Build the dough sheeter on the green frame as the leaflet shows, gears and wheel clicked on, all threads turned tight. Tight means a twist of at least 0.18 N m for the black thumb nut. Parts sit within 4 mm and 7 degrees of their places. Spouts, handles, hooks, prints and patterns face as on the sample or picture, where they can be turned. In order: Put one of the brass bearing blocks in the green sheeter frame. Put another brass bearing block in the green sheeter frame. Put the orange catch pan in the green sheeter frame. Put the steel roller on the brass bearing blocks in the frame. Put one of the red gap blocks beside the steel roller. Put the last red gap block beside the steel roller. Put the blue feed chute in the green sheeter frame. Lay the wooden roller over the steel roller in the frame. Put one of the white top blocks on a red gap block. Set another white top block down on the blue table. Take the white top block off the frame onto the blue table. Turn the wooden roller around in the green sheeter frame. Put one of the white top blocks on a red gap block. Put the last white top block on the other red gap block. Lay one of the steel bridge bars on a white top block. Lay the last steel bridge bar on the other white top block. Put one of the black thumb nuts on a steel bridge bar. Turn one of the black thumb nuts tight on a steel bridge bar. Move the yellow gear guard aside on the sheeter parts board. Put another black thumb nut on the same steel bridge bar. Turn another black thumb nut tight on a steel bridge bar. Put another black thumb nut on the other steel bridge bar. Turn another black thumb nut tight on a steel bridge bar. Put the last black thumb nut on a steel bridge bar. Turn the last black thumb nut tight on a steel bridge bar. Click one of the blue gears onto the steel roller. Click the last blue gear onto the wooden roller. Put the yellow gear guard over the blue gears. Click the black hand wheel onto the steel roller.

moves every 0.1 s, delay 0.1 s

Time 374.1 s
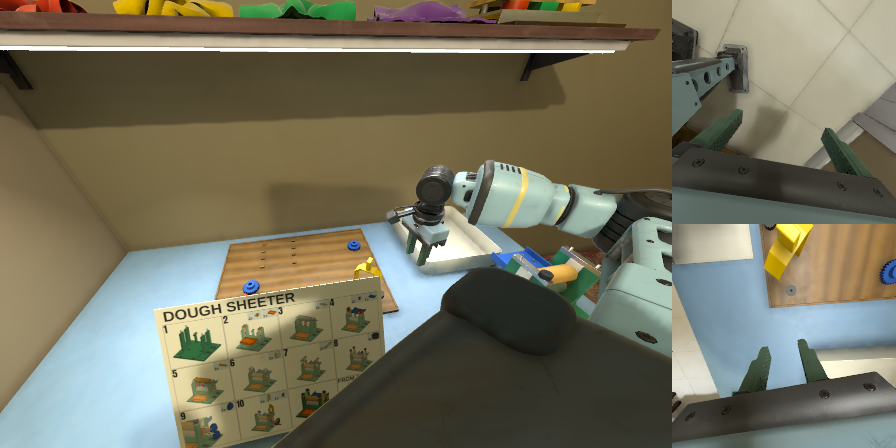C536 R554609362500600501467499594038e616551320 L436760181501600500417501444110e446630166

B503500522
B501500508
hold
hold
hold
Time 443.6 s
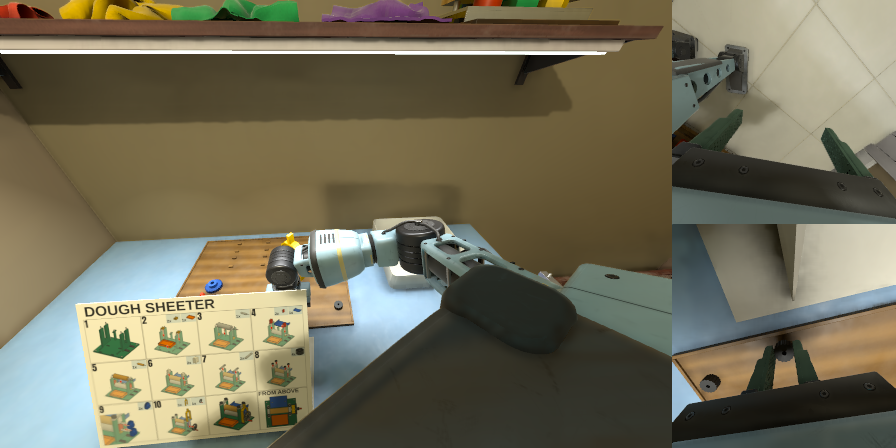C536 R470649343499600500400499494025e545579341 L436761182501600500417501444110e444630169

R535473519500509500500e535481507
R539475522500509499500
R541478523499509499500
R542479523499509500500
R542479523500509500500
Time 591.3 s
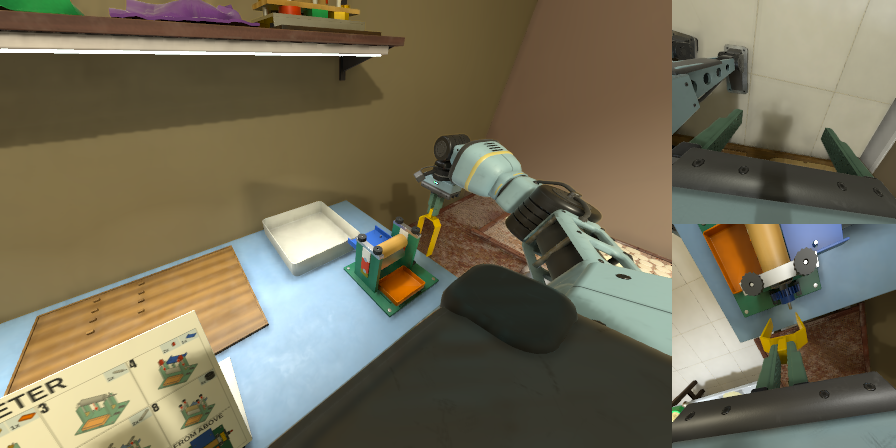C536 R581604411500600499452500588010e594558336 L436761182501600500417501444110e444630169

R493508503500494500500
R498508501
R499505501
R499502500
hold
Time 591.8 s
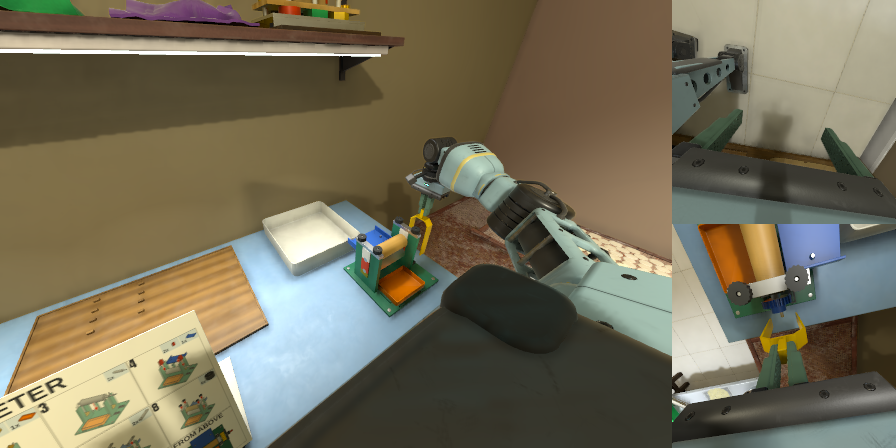C536 R576607414500600500444500583010e589560338 L436761182501600500417501444110e443630169

R500500500
R500501500
hold
R500500500
hold
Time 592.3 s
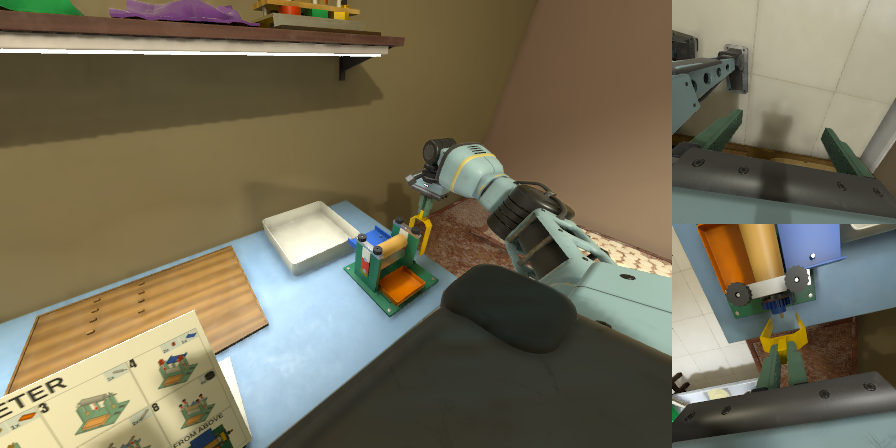C536 R576608414500600500444500583010e589560338 L436761182501600500417501444110e444630169

hold
R495502495501500501500
R489504490
R484504486
R480502485501500501500
R483501488
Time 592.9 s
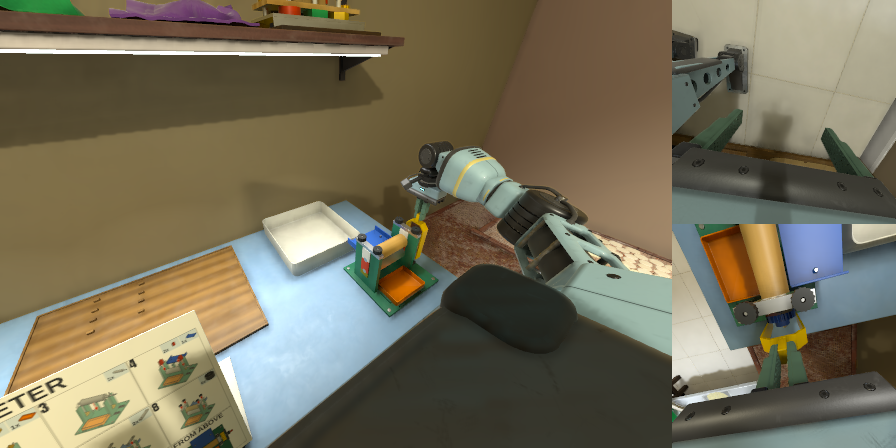C536 R571609409500600501444499583010e593561336 L436761182501600500417501444110e443630169

R488500491
R493500495
R496500498
R498500499
R498500499
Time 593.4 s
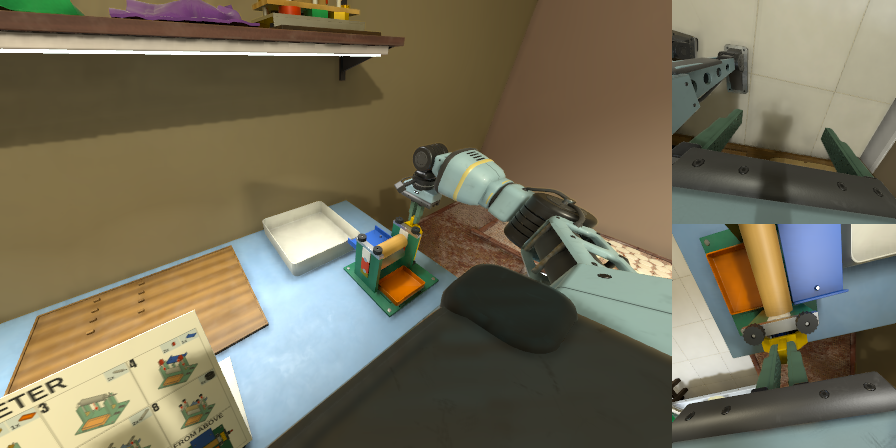C536 R566609406499600502444498583010e596562334 L436761182501600500417501444110e444630169

hold
R500500500
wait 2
R500501500
R500503500
R500505500
R500506500
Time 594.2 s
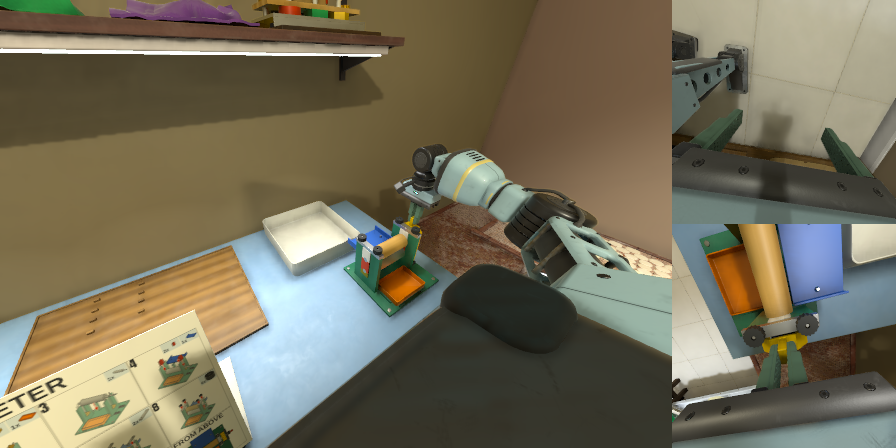C536 R566610406499600502444498583010e596562334 L436761182501600500417501444110e444630169

R500506500
R500508500
R500500500
hold
hold
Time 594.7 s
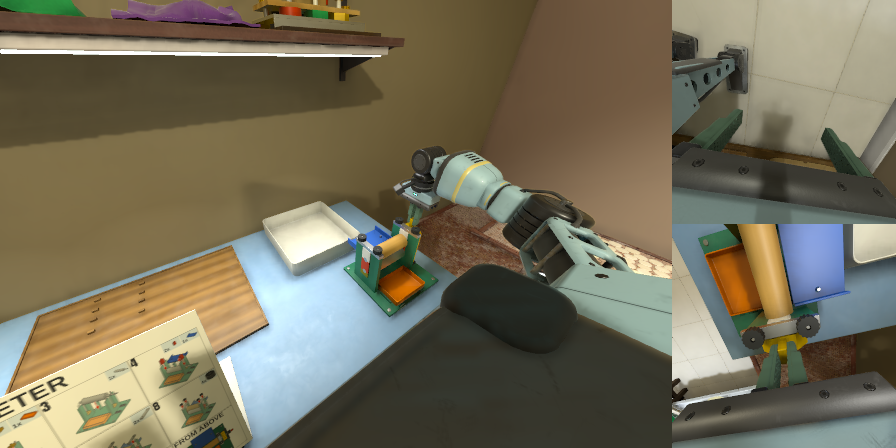C536 R566611406499600502444498583010e596562335 L436761182501600500417501444110e444630170

hold
hold
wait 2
R500502500
R500503500
R500504500 L500500500
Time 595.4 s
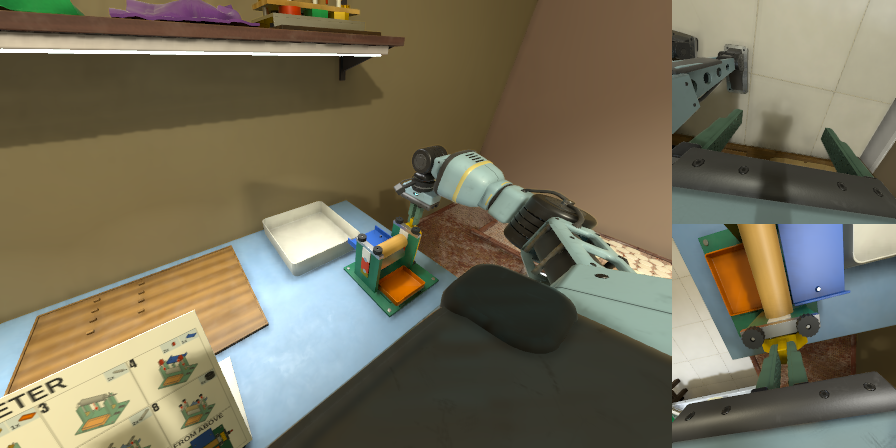C536 R566611406499600502444498583010e596562334 L435761182501600500417501444110e443630169

hold
hold
R500504500
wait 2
R500503501
R501503501
R502503500
R502503499
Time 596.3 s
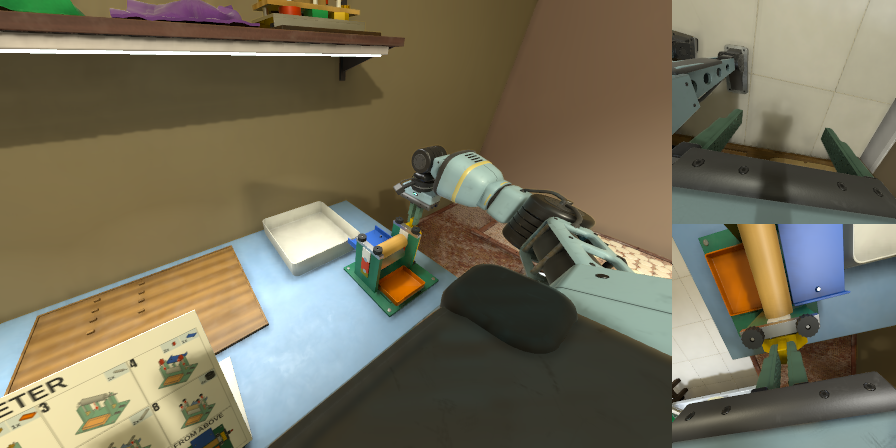C536 R566611406499600501444498583010e596562334 L436761182501600500417501444110e444630169

R501503498
R500503498500500499500
R499504499
hold
R499504500
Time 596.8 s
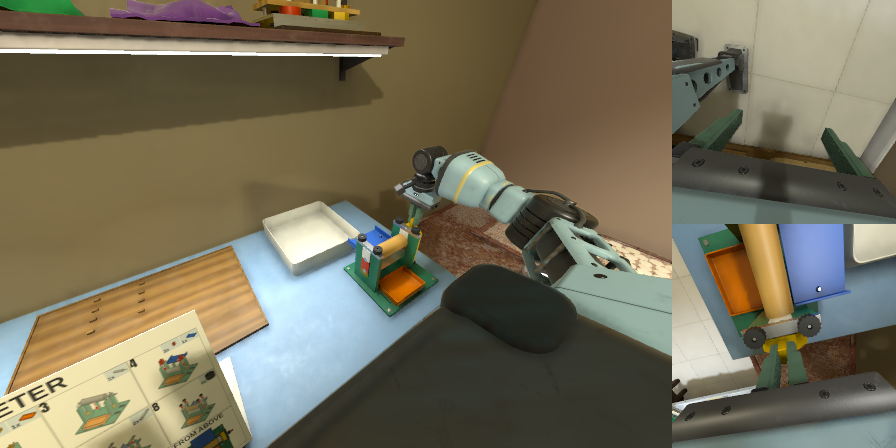C536 R566611405499600502444498583010e597562334 L436761182501600500417501444110e444630170

R498503501
hold
R499503501
R500503502
hold
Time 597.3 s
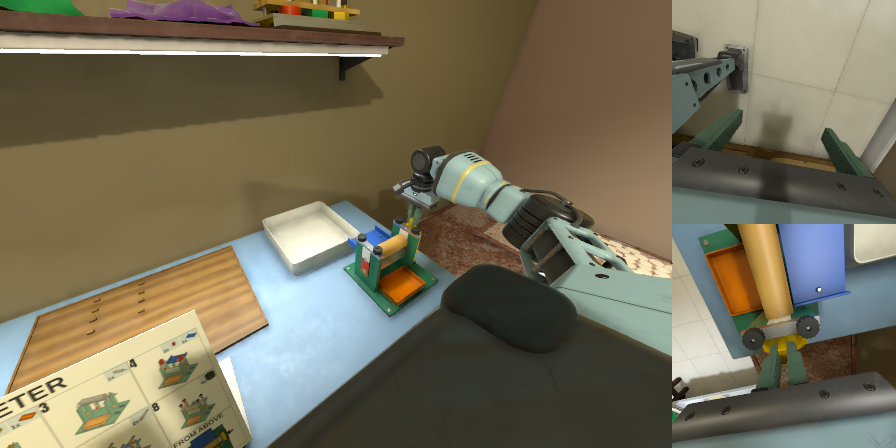C536 R565611406500600501444499583010e596562334 L436761182501600500417501444110e444630169

R500503502
R500503501
hold
hold
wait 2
R501503502
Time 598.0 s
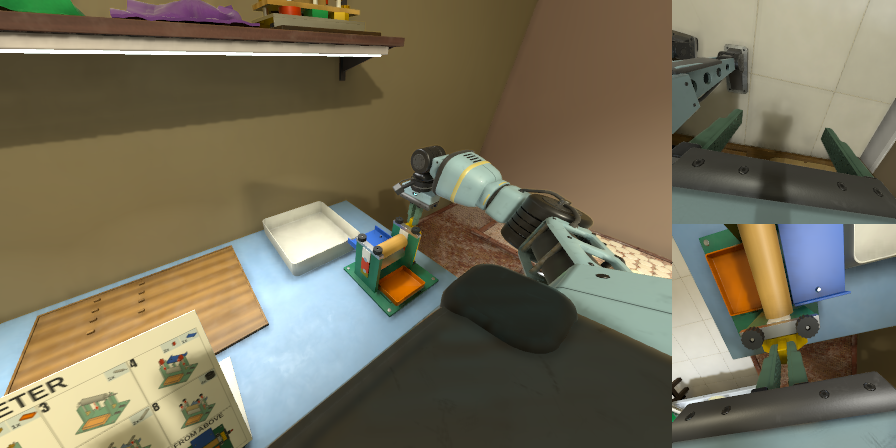C536 R566611406500600501444499583010e595563335 L436761182501600500417501444110e444630170

R502503502
R502503502
R502503501
R503503501
R503504500
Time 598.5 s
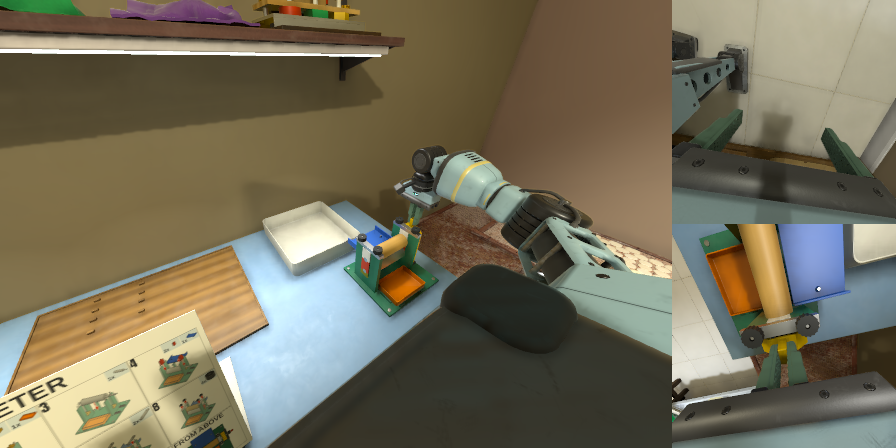C536 R566611406499600501444499583010e595563335 L436761182501600500417501444110e444630170

R503503499
R502504499
R501503499
hold
R500501500
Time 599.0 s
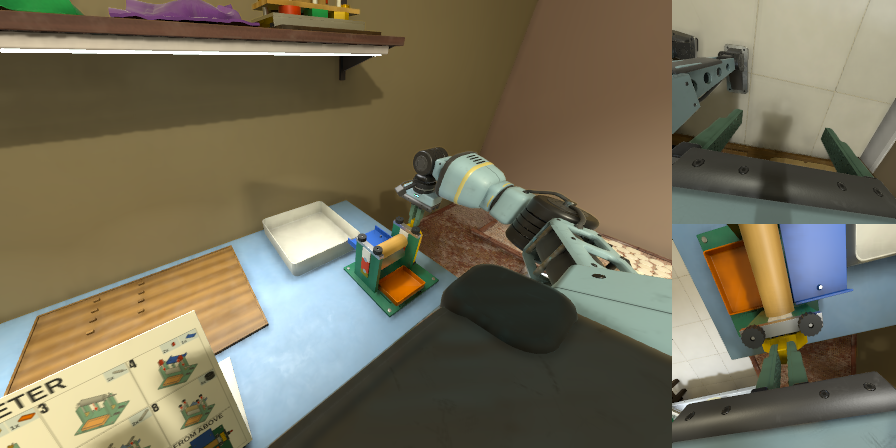C536 R567612405499600502444498583010e597563333 L435761182501600500417501444110e443630169

R500503500500499500500
R500504500500499501500
R499503500
R499503500
R499504500
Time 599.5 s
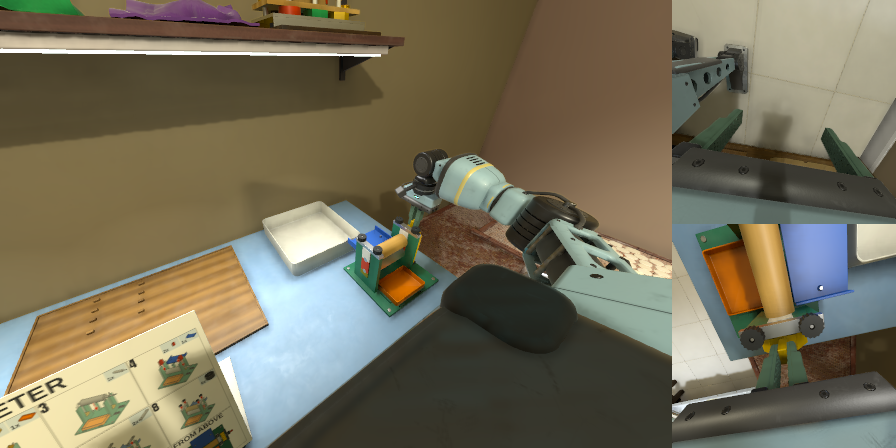C536 R566613406498600502444497582010e597563333 L435761182501600500417501444110e443630169

R500505500
hold
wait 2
R500504500499500499500
hold
hold
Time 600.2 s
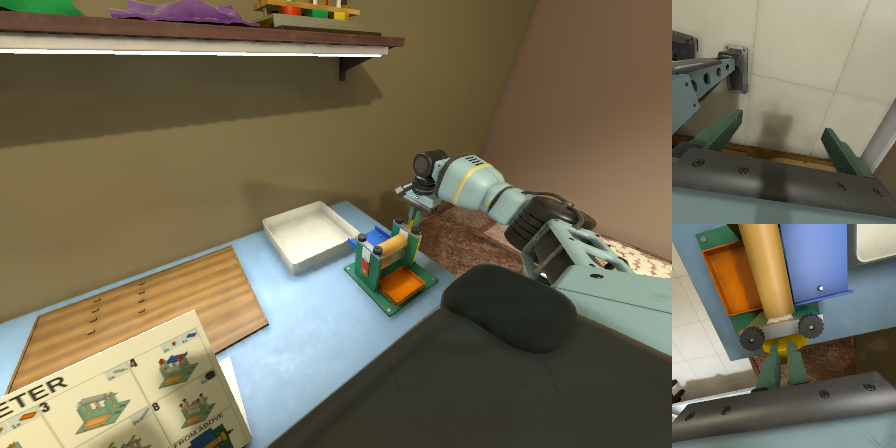C536 R566613406499600502444498583010e596563334 L436761182501600500417501444110e444630170

R500500500500500500500 L500500500
hold
hold
hold
hold
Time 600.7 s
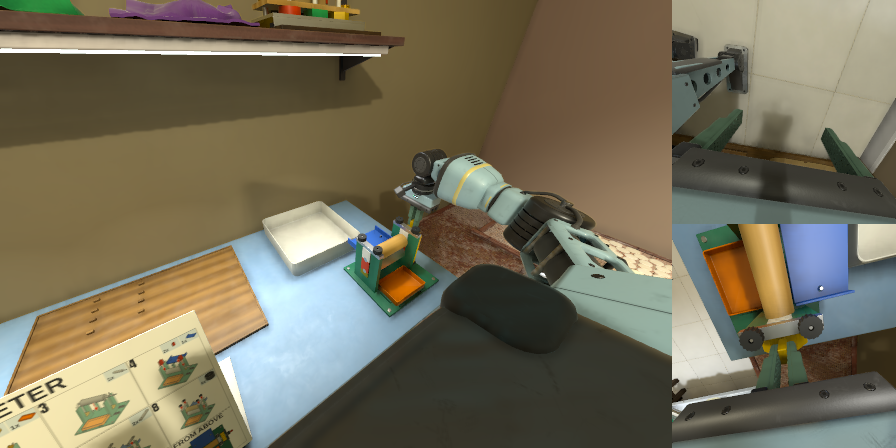C536 R566613406499600501444498583010e596563334 L436761182501600500417501444110e444630169

R500500500500500500510
R500501500500500500509
hold
R500500500
R500498500
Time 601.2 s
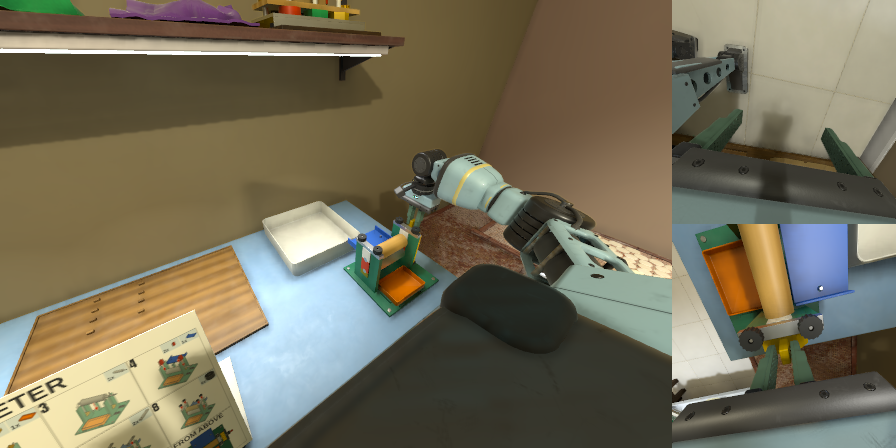C536 R566613406499600502444498583019e596563334 L435761182501600500417501444110e443630169

R500490500
R499482500500501500500
R494475498500504500500
R487473495500508500500
R474476491500512500500
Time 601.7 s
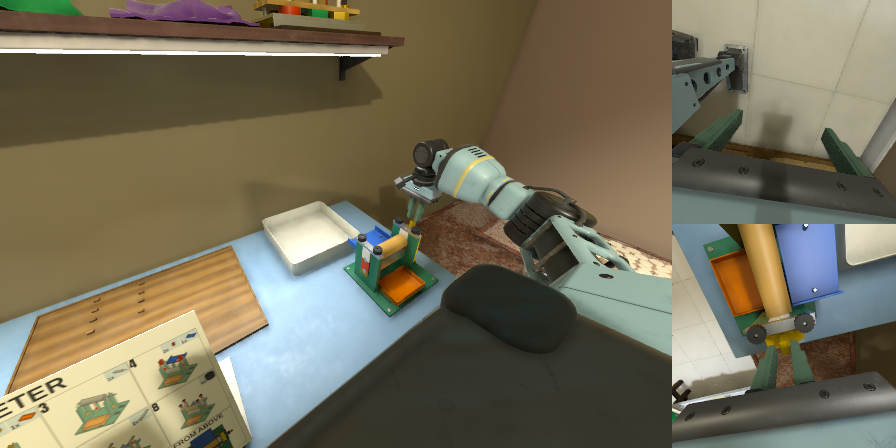C536 R564604405499600502447498585019e596561334 L435761182501600500417501444110e443630169

R461483488499514500500
R453491485499515500500
R449497483499516500500
R448502482500516500500
R448504483500516500518e477506509
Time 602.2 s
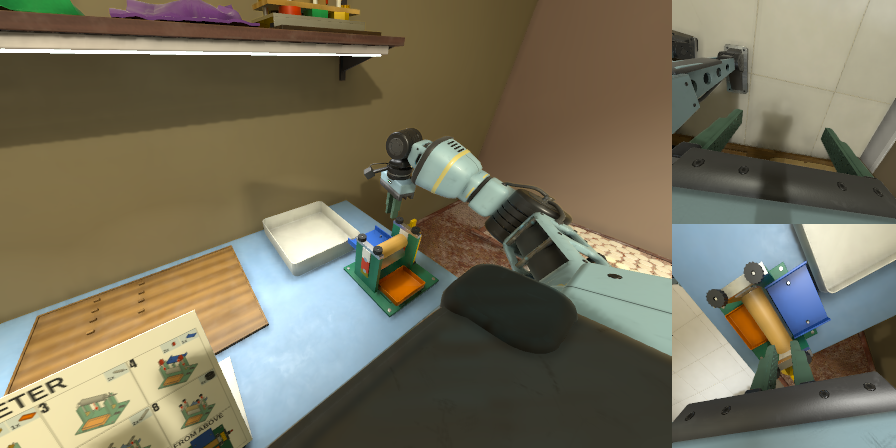C536 R541598398499600501473499596019e589562338 L436761182501600500417501444110e444630169

R448507483499517500500
R449510483499517500500
R451515482500516500500
R452519482500516500500
R455525483500516500500
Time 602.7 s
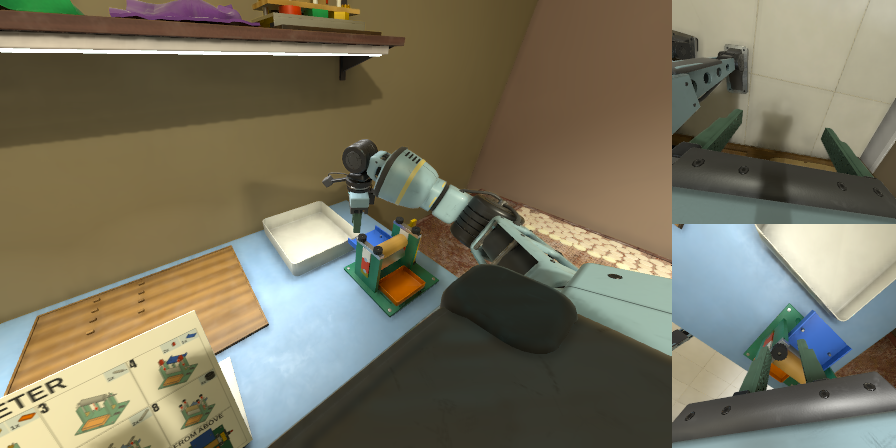C536 R511605387500600501506499600037e571569343 L436761182501600500417501444110e444630169

R460531484499516500500
R468535487500515501500
R475534489500514501500
R484527492500510500500
R492518495500506500500
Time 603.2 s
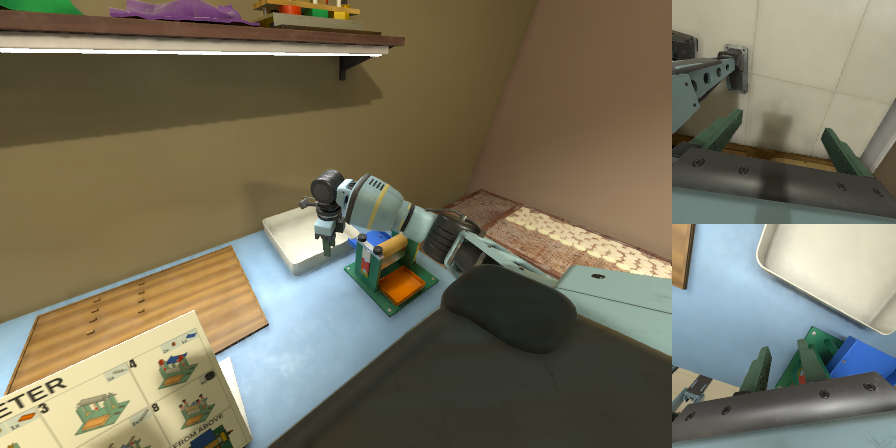C536 R495621381500600500531500595037e561577342 L436761182501600500417501444110e444630169

R497509498
hold
R500500500500500500500
hold
B500500501
B501500506
B501500514
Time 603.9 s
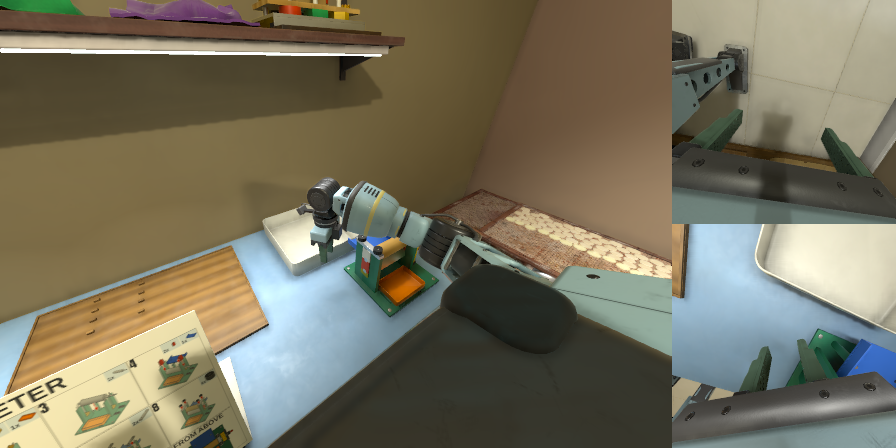C536 R494624380500600500535500594037e559579341 L436761182501600500417501444110e444630169

B502500524
B503500533
B504500541
B505500549
B506500557
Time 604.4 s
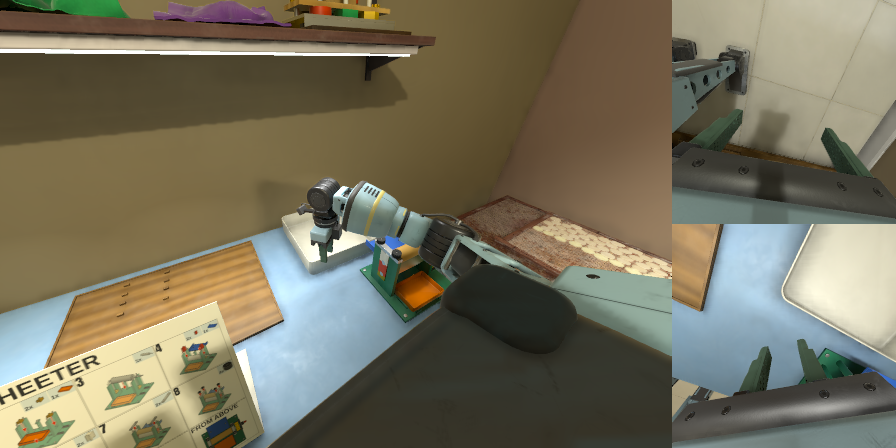C536 R494624380500600500535500594037e559579341 L436761182501600500417501444110e444630169

B506500564
B507500569
B507500573
B507500576
B508500578
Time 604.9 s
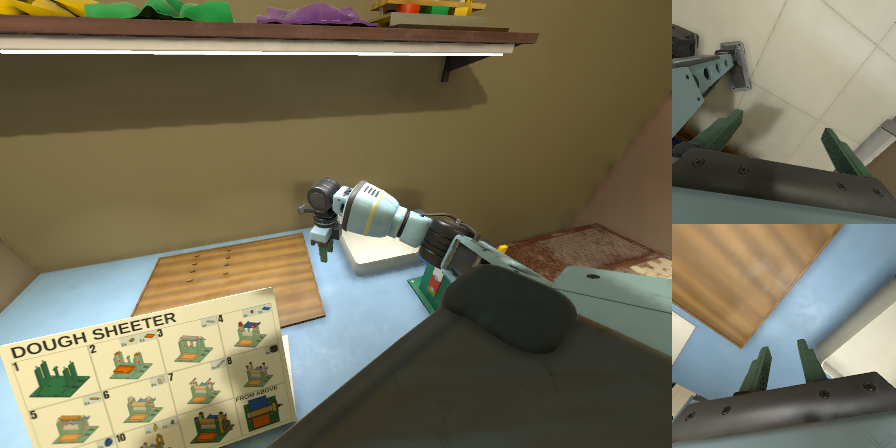C536 R494624380500600500535500594037e559579341 L436761182501600500417501444110e444630169

B508500580
B508500580
R500500500 B507500579
B507500576
B507500572
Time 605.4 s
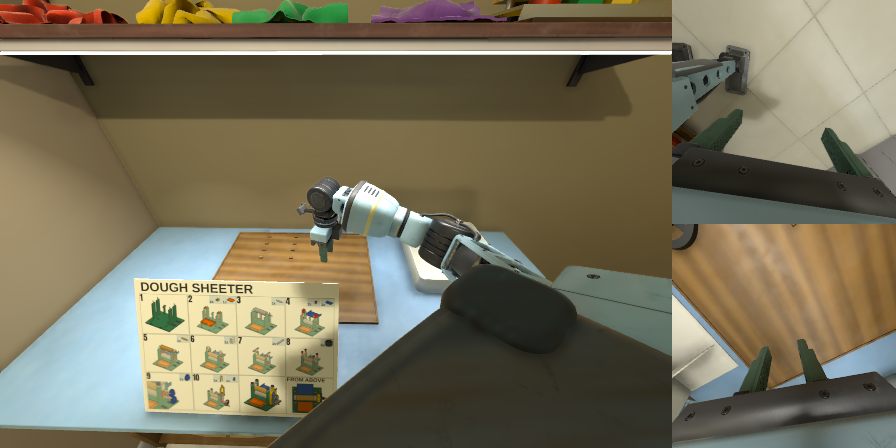C536 R494624380500600500535500594037e559579341 L436761182501600500417501444110e444630169

B507500568
B506500563
B506500557
B505500550
B504500541
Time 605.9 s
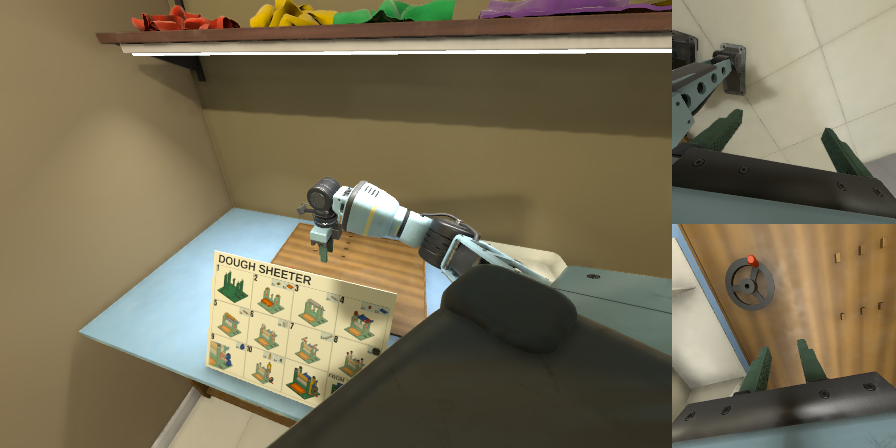C536 R494624380500600500535500594037e559579341 L436761182501600500417501444110e444630169

B503500532
B502500524
B501500515
hold
hold
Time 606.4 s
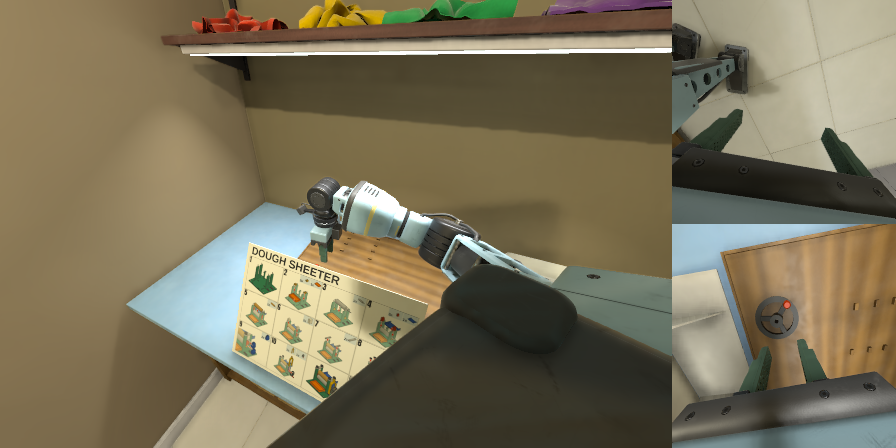C536 R494624380500600500535500594037e559579341 L436761182501600500417501444110e444630169

B500500500
hold
hold
hold
hold
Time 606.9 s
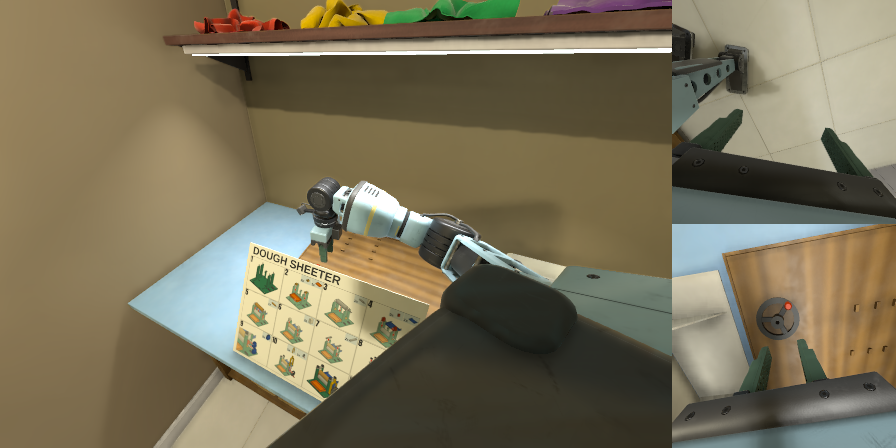C536 R494624380500600500535500594037e559579341 L436761182501600500417501444110e444630169

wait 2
Re503490503
Re504483505
Re504483505
Re503485505
Re503484505
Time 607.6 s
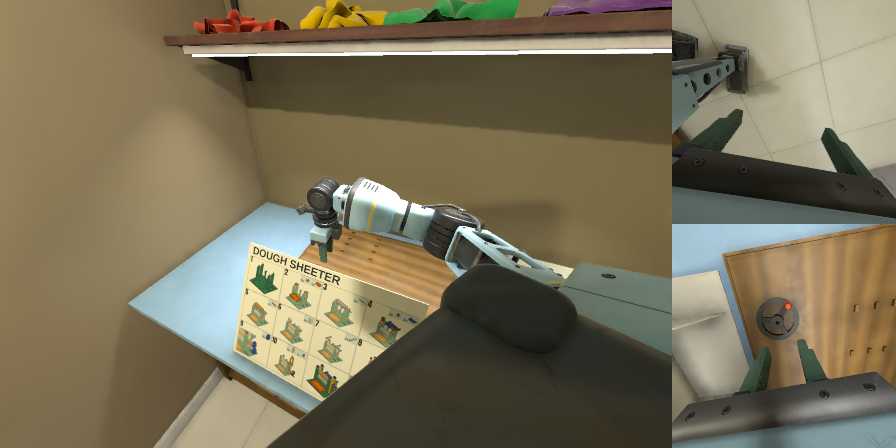C536 R493624380500600500535500594037e561574343 L436761182501600500417501444110e443630170

R501500500
Re501494501
hold
hold
hold
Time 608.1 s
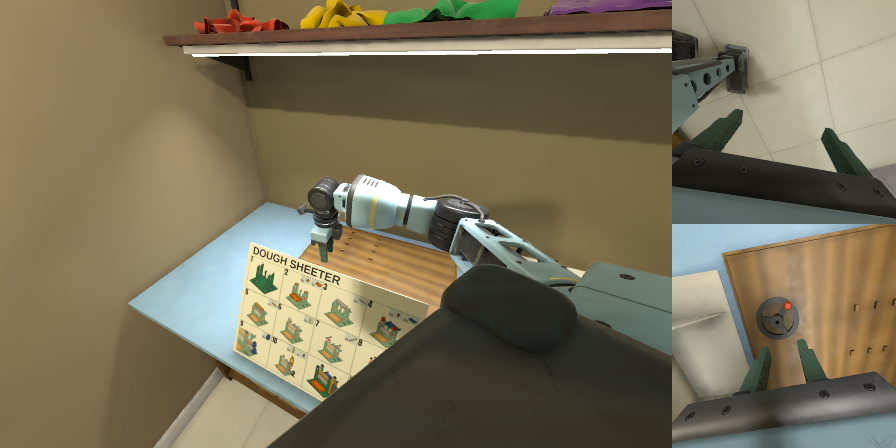C536 R494624380500600500535500594037e562569344 L435761182501600500417501444110e443630169

hold
R496505499
R493512498
R491520498500499500500
R491523498
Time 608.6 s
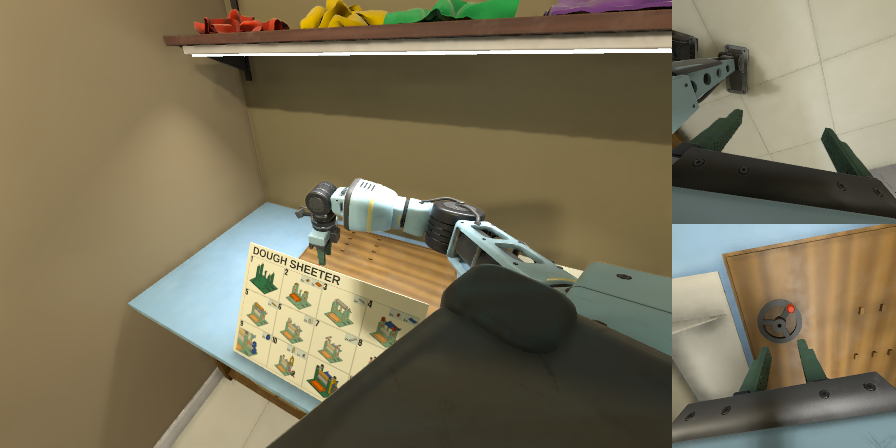C536 R492628379500600500534500594037e560570344 L436761182501600500417501444110e444630169

R493520498500499500500
R497513499
R499507500
R499504500
R500503500
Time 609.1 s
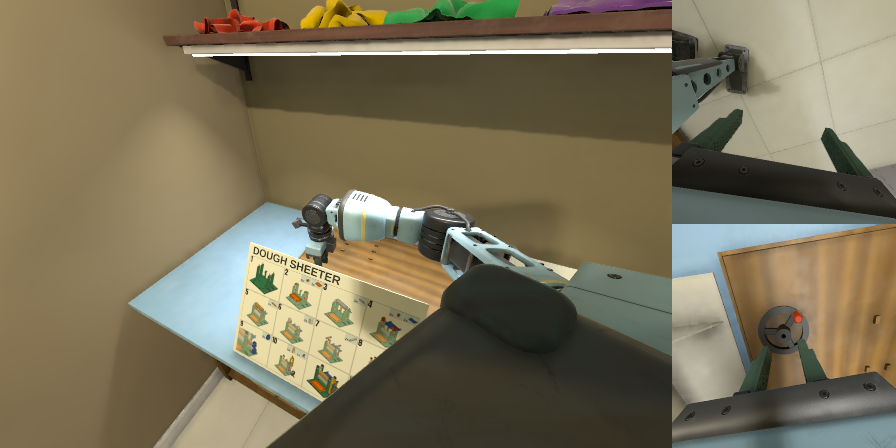C536 R489636379500600500533500594037e557574343 L436761182501600500417501444110e443630169

hold
hold
R500500500
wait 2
R500507500
R500514500
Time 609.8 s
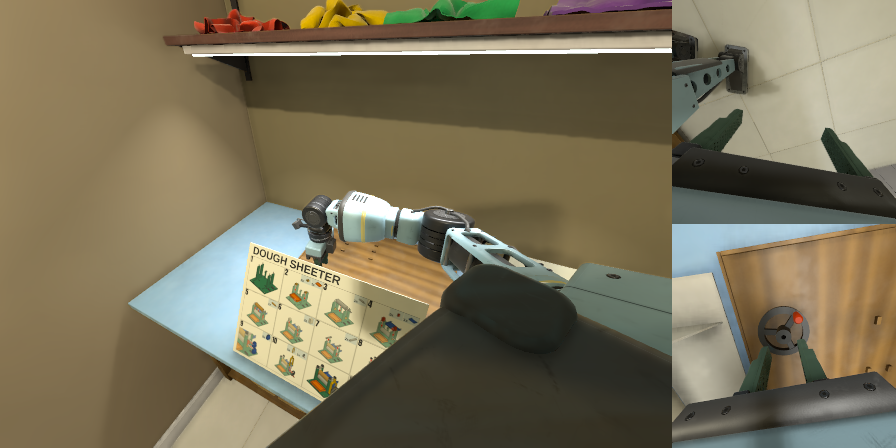C536 R489637379500600500533500594037e557574343 L436761182501600500417501444110e444630169

R500520500
R499522500500499500500
R500522500
R500518500
R500512500
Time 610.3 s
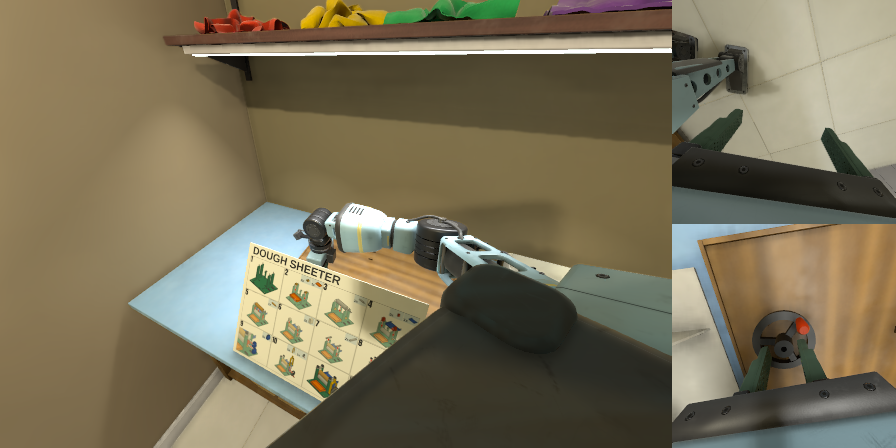C536 R489648379500600500532500595037e555579341 L436761182501600500417501444110e444630169

R500508500
hold
R500501500
R500500500500500500463
hold
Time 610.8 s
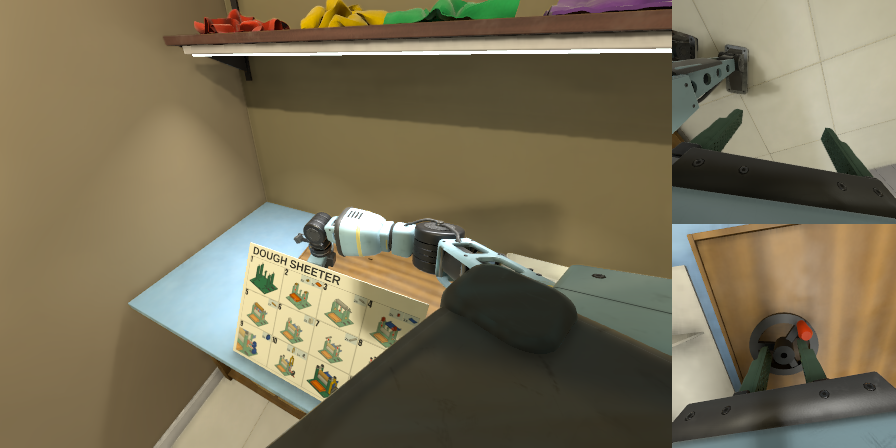C536 R489651379500600500532500595036e554581341 L436761182501600500417501444110e443630169

hold
hold
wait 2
R500493500499501501500
R500486499498503502500
R501477497496506505500e513490504
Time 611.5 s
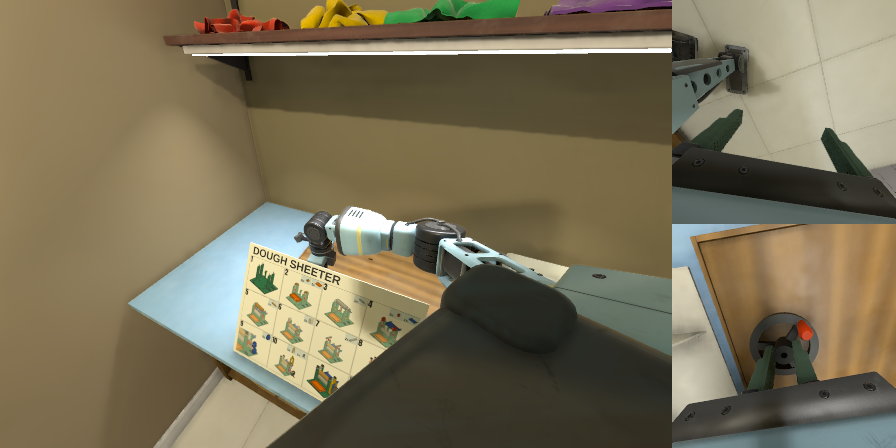C536 R489649379499600499534501594024e554580341 L436761182501600500417501444110e444630169

R502472494494509508500e519489503
R503468493492511509500e522490502
R503467492491512510500
R504467490490512510500
R505465490490512509500
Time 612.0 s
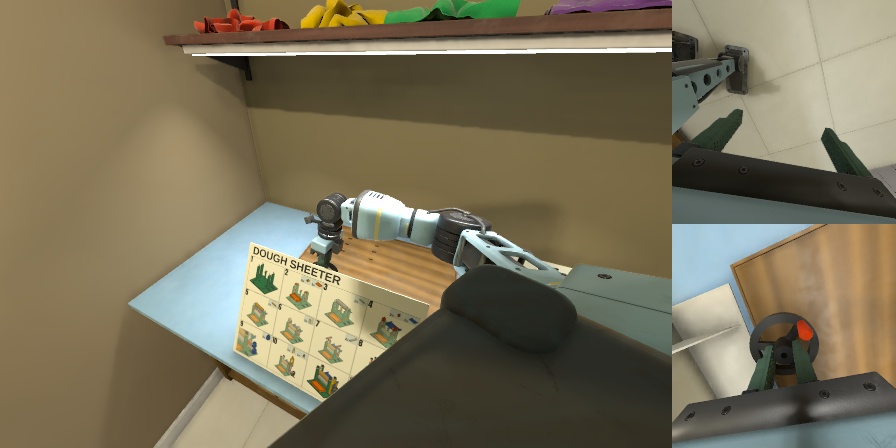C536 R491630374480597486550522584024e567574342 L436761182501600500417501444110e444630169

R505466490490511508500
R505467490489511508500
R505466490488511509500
R505466490488511508500
R505466489488510507500
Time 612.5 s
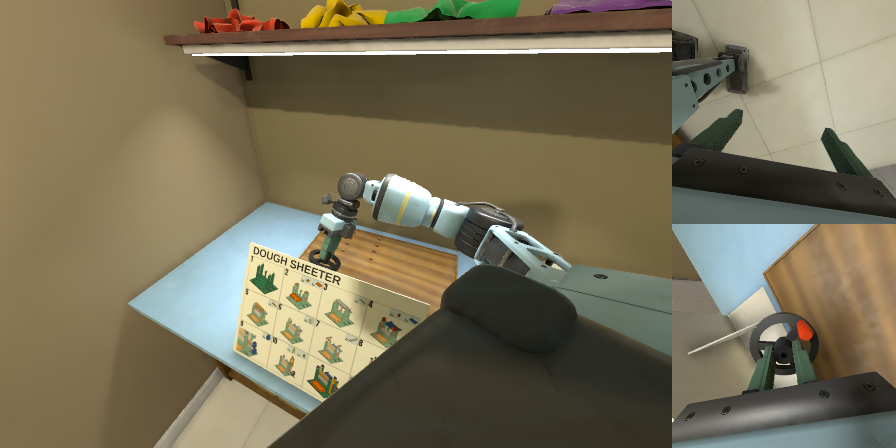C536 R493613370463589475560544567024e576572340 L436761182501600500417501444110e444630169

R505466490487510507500
R505468491487509507500e516491496
R505471492489508506500
R503478494492506504500
R502488496494504503500
